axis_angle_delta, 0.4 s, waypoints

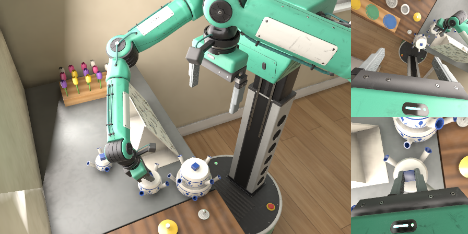R 558 -54 892, -44 16 -88, 31 95 1, 24. L 542 180 1419, 1 -1 -100, 0 -100 1, 110. Base. Camera 980 517 1862, -50 -52 -69, -73 68 2

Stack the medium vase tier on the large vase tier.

right position: -0.1 2.8 7.0; rotation: -0.74 -0.02 -0.67 0.5; gripper: 0.1
left position: 0.0 0.0 0.0; rotation: 0.78 0.63 0.08 0.6
base: 0.0 -0.1 0.0
